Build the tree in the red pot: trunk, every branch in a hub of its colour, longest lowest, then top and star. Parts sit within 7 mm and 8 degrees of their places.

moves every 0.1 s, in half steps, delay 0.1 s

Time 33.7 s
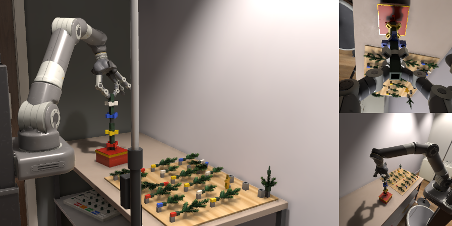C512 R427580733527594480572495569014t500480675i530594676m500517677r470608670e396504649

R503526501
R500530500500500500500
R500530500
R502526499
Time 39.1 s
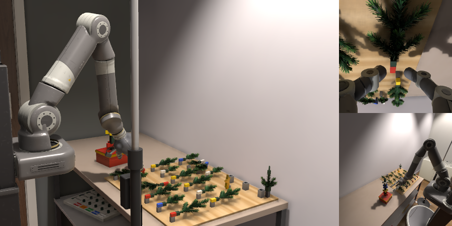C512 R463653680539586532448492585030t500472676i530625657m500525678r470625657e427500627

hold
R502500499
R502506499t500501500m500497499
R502520499499500498500t500504499i500498502m500492498r500497503
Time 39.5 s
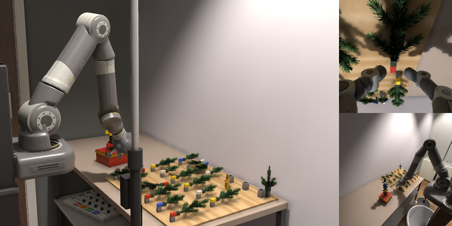C512 R463653680539586533448492585030t500472676i530625657m500525678r470625657e427500627

R503528501t500504500i500499500m500495500r500499500
R503528501t500504500m500496500
R502518499t500504501i500501499m500497501r500501499
R500508500t500504500m500496500
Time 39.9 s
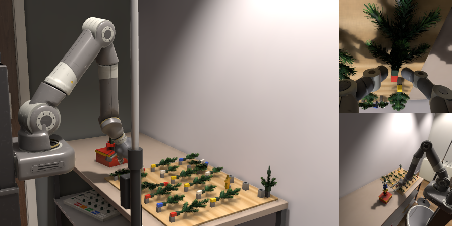C512 R464659680540586532448492585020t500476675i530620661m500520678r470620661e431504630

Rt500504500m500496500
Rt500505500m500495500
Rm500496500
Rt500504500m500496500
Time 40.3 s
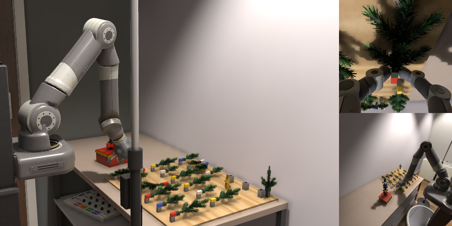C512 R464659680540586532448492585011t500480676i530623659m500515678r470623659e432505630

Rt500501499m500498499
Rt500508496i500499500m500487494r500499500
R499492498t500515493i500496503m500476488r500496504
R496476498t500520491i500493506m500470484r500492506
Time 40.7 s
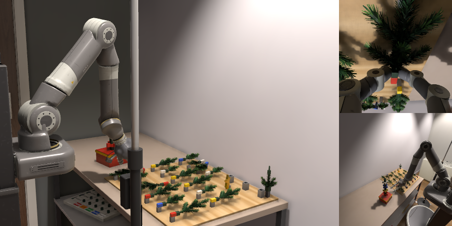C512 R464659680540586532448492585007t500482675i530621661m500513677r470621660e432505630

R496458498t500519492i500493505r500492506
R497442499i500495504m500472485r500492506
R497440499i500495503r500492505
R499450498i500494504r500492505
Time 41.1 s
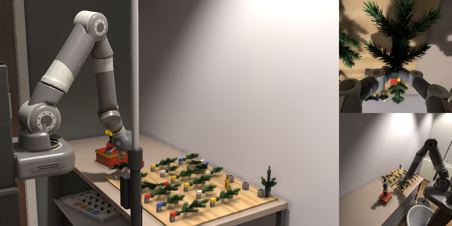C512 R463649680540586532448492585005t500483675i530612668m500512677r470612667e425498625

R502468499
R501486502i500494503r500493504
hold
hold
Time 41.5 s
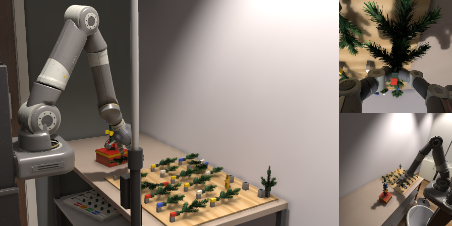C512 R463643680540586532448492585005t500483675i530604672m500512677r470603673e418493621

Ri500495503r500496502
Ri500494503
R497500499
R480500506r500497501
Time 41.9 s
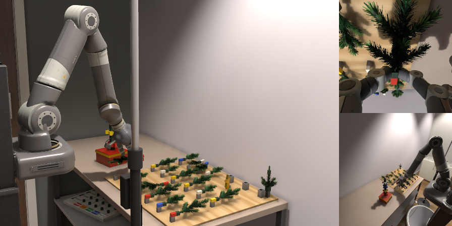C512 R463643680540586532448492585005t500483675i530599675m500512677r470599675e418493621

R459500514500498500500i500497501e475496516
R434498526
R411496536498498501500r500498501
R404492540497496502500
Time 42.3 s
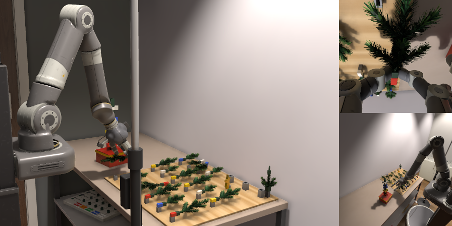C512 R452643684539586533447492585005t500483675i530595676m500512677r470596676e413492624

R406488546496494505500
R412480552497492507500
R420476554497490507500e472494497
R436468556497490507500e500496488
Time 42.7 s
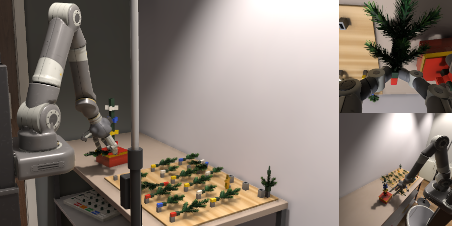C512 R431639695535588532443493582005t500483675i530595676m500512677r470595677e401491627

R450460559495490508500e516496485
R457456563495486508500e521498489
R464458570494484509500
R474468574494484509500
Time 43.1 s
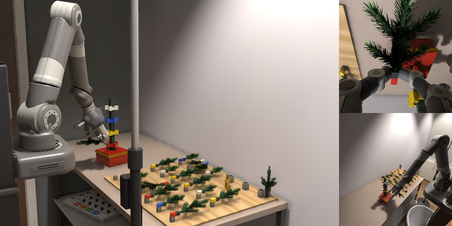C512 R419630709528590532436493576005t500483675i530595676m500512677r470594677e402490625

R489492569495486508500
R502514556498490504500
R511528536
R512526518
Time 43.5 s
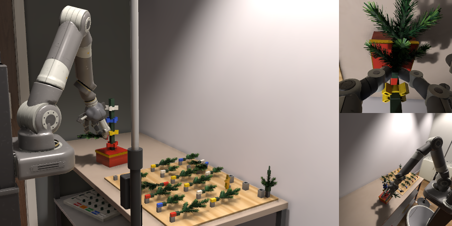C512 R417630723522593531430493571005t500483675i530595676m500512677r470594677e409495631

R507514507501500502500
hold
hold
hold
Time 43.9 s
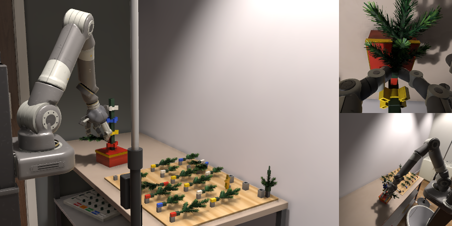C512 R419633724521593531430492571005t500483675i530595676m500512677r470594677e412497635

R499504498
R499512498498500501500
R499516498
R502516499499500503500
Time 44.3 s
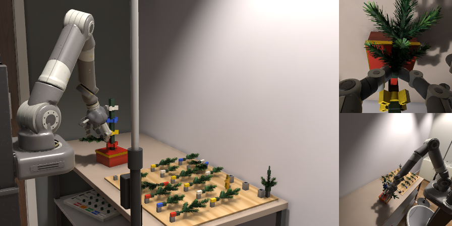C512 R418634724520593530430492571005t500483675i530595676m500512677r470594677e412498635

R502518499
R500518500497500502500
R500512500
hold
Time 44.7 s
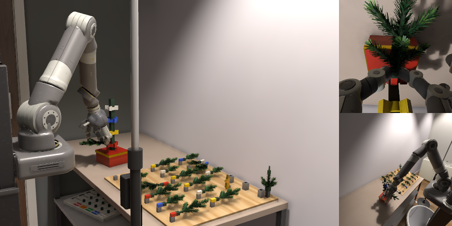C512 R418638724519594529430492571005t500483675i530595676m500512677r470594677e413500638

hold
hold
Rt500514494m500478490
R500498500t500505498m500492497
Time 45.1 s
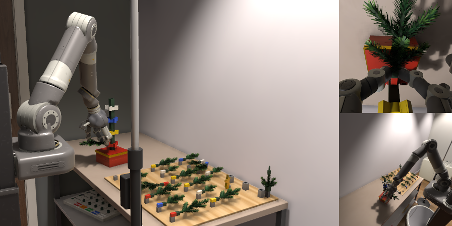C512 R419638724519594529430492571005t500483675i530595676m500512677r470594677e414500638

Rt500499500m500501500
Rt500498500m500502500
Rt500497500m500503500
Rt500496500m500503500
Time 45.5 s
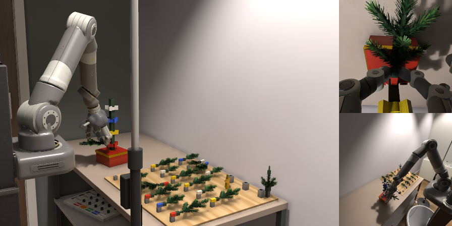C512 R418638724519594529430492571010t500481675i530595676m500515678r470594677e414500638

Rt500493500i500515492m500508500r500515492
Rt500495500i500517491r500522487
Ri500520488r500522486
Rt500499501i500516489r500515489
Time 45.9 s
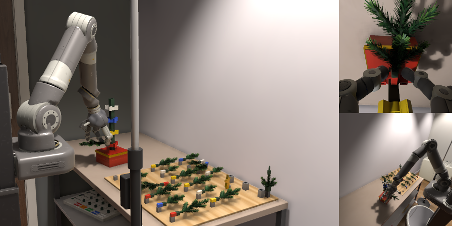C512 R419638724519594529430492571023t500475675i530608669m500522678r470610668e414500638

Rt500499501i500513490r500510492
R499496498r500507495
R491486489i500504496
R480470480i500502498
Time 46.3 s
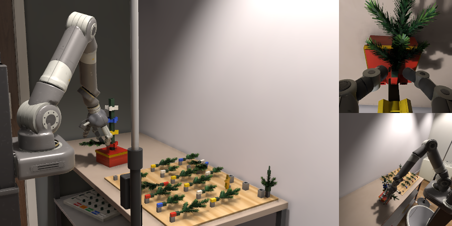C512 R418638724519594529430492571025t500474676i530623659m500523678r470624658e414500638

R470448465
R466434451500504500500r500502498
R475424442502510499500
R493420438501516497500
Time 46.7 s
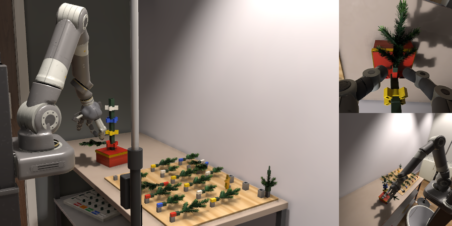C512 R412625715520593529431492572025t500474676i530624657m500523678r470623659e408492627

R513422435501522497500
R528426437501524497500
R544432439500528496500
R555436441500530496500
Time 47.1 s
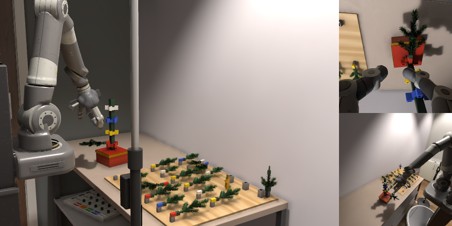C512 R416608701527592527444492582025t500474676i530624657m500523678r470623659e394483607

R563442443500532496500
R570448443500532496500
R574462441498532494500
R577476439498530494500
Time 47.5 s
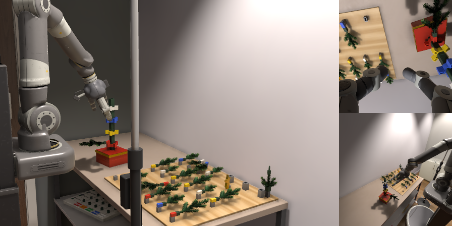C512 R430596688536591521465493593025t500474676i530624657m500523678r470623659e382481594

R580492439498528494500
R581508438497524492500
R580524439497520492500
R575538440498518494500
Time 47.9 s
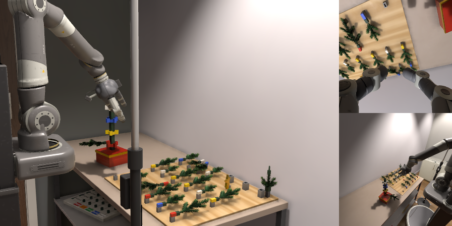C512 R448596674543589512483495598025t500474676i530624657m500523678r470623659e380481591

R570550443498514494500
R568556447499510491500
R565564449499508491500
R561568451498506494500
